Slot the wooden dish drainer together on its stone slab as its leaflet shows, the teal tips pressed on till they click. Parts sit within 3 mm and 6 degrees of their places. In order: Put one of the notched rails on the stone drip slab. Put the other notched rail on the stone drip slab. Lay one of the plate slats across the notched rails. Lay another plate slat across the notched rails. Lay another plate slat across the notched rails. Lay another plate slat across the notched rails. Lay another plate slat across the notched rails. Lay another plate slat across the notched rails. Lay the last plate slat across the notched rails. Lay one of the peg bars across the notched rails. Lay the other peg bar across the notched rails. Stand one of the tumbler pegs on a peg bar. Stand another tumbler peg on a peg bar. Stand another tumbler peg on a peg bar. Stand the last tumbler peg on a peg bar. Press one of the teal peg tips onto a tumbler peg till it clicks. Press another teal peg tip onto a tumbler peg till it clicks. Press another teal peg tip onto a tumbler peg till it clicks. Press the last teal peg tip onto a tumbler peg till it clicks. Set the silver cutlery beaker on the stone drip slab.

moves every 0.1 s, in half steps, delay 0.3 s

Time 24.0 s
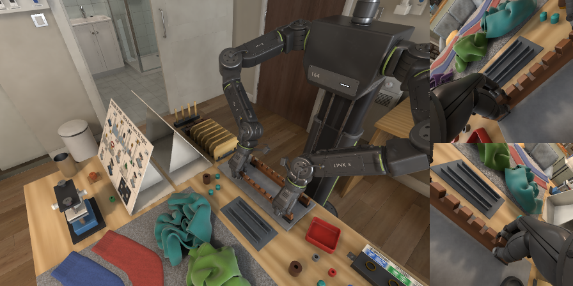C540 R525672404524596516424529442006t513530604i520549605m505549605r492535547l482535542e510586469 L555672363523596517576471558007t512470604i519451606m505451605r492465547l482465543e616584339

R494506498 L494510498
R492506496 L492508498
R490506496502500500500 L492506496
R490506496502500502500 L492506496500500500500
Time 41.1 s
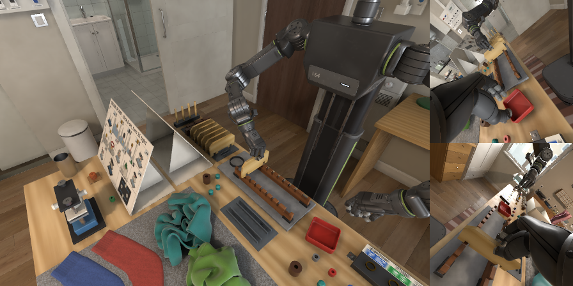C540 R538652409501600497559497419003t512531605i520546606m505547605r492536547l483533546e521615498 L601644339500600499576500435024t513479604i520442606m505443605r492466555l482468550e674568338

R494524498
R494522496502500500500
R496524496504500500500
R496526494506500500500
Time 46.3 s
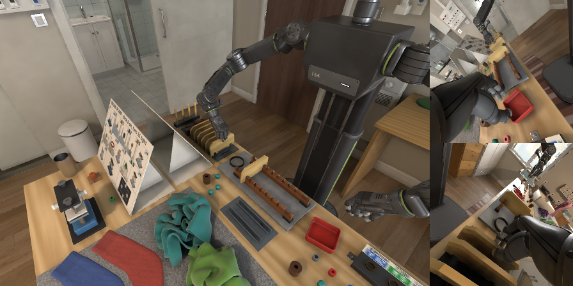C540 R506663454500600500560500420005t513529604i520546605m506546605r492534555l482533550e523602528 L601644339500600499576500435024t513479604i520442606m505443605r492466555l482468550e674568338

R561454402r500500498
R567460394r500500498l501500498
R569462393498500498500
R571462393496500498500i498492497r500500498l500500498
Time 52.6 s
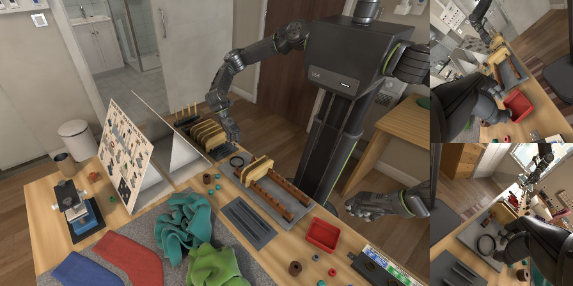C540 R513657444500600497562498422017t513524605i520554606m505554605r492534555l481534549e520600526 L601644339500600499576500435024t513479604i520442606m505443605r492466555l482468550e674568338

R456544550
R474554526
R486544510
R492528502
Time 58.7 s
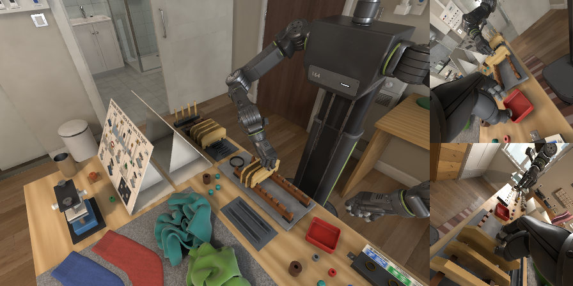C540 R547655398502600496558496419003t513531604i521546606m505547605r492536547l483533546e521615487 L601644339500600499576500435024t513479604i520442606m505443605r492466555l482468550e674568338

R494524498
R494522498
hold
hold
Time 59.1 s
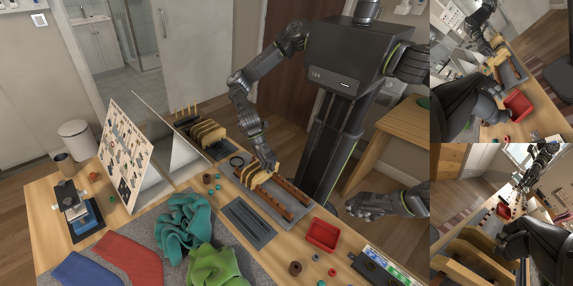C540 R547658398502600496558496419003t513531604i521546606m505547605r492536547l483533546e522616487 L601644339500600499576500435024t513479604i520442606m505443605r492466555l482468550e674568338

hold
Rt502513495i498494498m499494497l500499501
Rt501504499i499498499m500498499
R494504498t500499500i500501500m500501500l500501500
R494500498t500499500i500501500m500501500l500501499
R494480500t500498500i500502500m500502500
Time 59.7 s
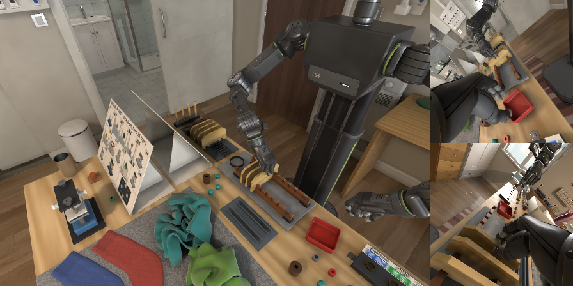C540 R547660398503600496558496419004t513530604i521547606m505548606r492536547l483532547e523616487 L601644339500600499576500435024t513479604i520442606m505443605r492466555l482468550e674568338

R492460504t500498500i500502500m500502500
R480456522t500495500i500507500m500505500r500499501l500500501
R462466544t500496500i499506500
R441486572r500499505l500500502
R427500593502498500500r500499504l500500502
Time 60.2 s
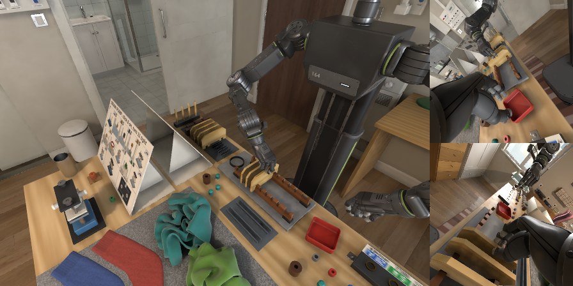C540 R546655398502600496558495419009t513528605i521549606m505550606r492536547l482533546e521615488 L601644339500600499576500435024t513479604i520442606m505443605r492466555l482468550e674568338

R417512607
R413514611504498500500r500500502l500500501
R413516613504498500500l500500501
R411516613r500500502
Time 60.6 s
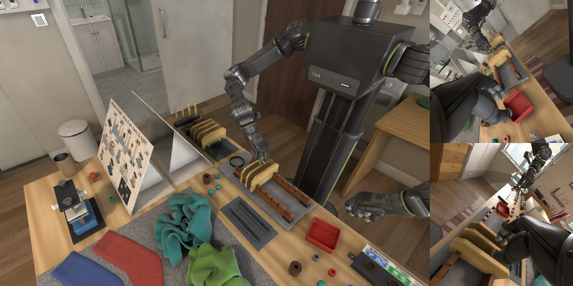C540 R537652410502600496558496419017t513525605i520555606m505554606r492534551l482533548e518610502 L601644339500600499576500435024t513479604i520442606m505443605r492466555l482468550e674568338

R411518613
R411516613502498502500r499500502l500500501e511434606
R411516613504498502500r500500502
R411516615
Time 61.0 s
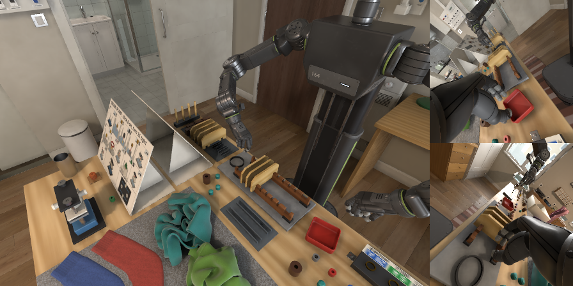C540 R524654429502600497559497419017t513524605i520555606m505554606r492534553l482533549e518604518 L601644339500600499576500435024t513479604i520442606m505443605r492466555l482468550e674568338

R411516613504498502500
R411518611
R419522601
R429530587
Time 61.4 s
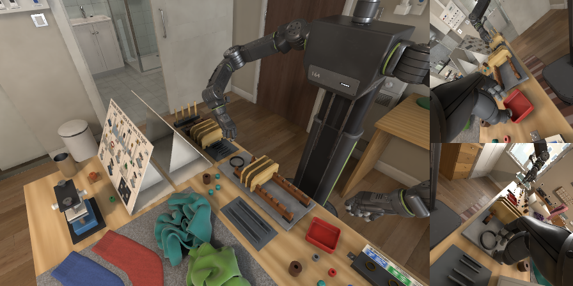C540 R510656449501600499560498420017t513524605i520555606m505554606r492534555l482533550e520597528 L601644339500600499576500435024t513479604i520442606m505443605r492466555l482468550e674568338

R450546558
R470556532
R484548512502500502500
hold
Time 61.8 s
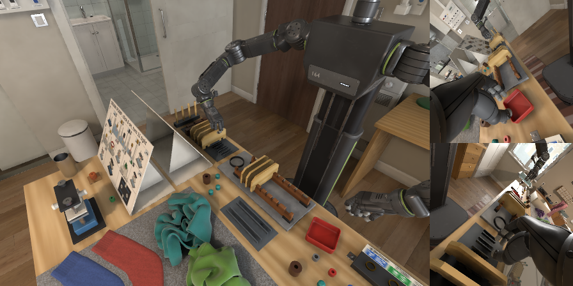C540 R498659465501600499560499420017t513524605i520555606m505554606r492534555l482533550e521595532 L601644339500600499576500435024t513479604i520442606m505443605r492466555l482468550e674568338

hold
hold
hold
R494506498t500503500i500495500m500496500
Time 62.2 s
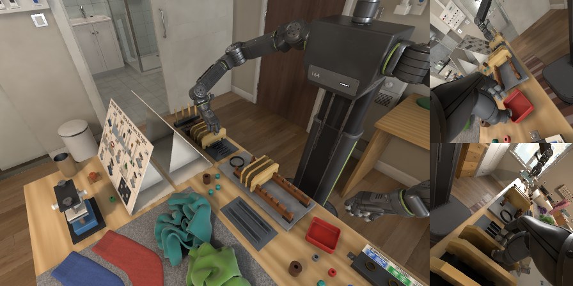C540 R496665468501600500561499420017t513524605i520555606m505554606r492534555l482533550e521597531 L601644339500600499576500435024t513479604i520442606m505443605r492466555l482468550e674568338

R492508496t500505500i500493500m500494500
Rt500505500i500492499
Rt500505500i500492499m500494499
R494506498t500505500i500493500m500494500
Rt500500499i499499500m500494500
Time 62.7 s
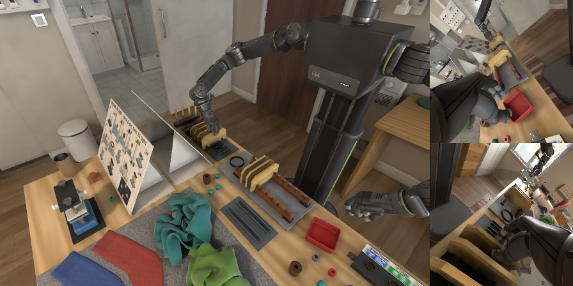C540 R496666468500600500561500420010t513527605i520550606m505550606r492534555l482533550e521597531 L601644339500600499576500435024t513479604i520442606m505443605r492466555l482468550e674568338

Rt500506498i499497499m500499499
R494502500t501513496i498495498m500497497r500500498l501500499
R494480498t502519493i498493497m499495496l501500498
R496452494t502518493i498492496m499493496r499500497
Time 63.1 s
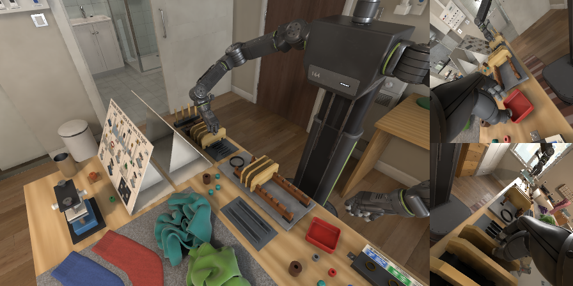C540 R496666468500600500561500420005t513527605i520546606m505545607r492534555l482533550e521597531 L601644339500600499576500435024t513479604i520442606m505443605r492466555l482468550e674568338

R510434474t502518494i498490496m499491496l500500498
R530432450t502516494r500500498l500500498
R551444422498500498500r500500498
R565458402r500500498l501500498e496480508
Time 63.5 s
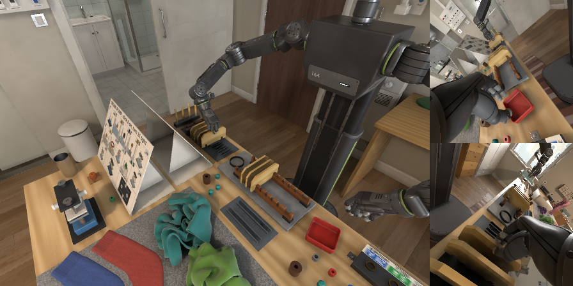C540 R496661467500600500560500420003t513531604i520546606m505546605r492534553l482533548e521594532 L601644339500600499576500435024t513479604i520442606m505443605r492466555l482468550e674568338

R573468389
R575472385498500498500r500500498l500500498
R577474385
R579474385496500498500
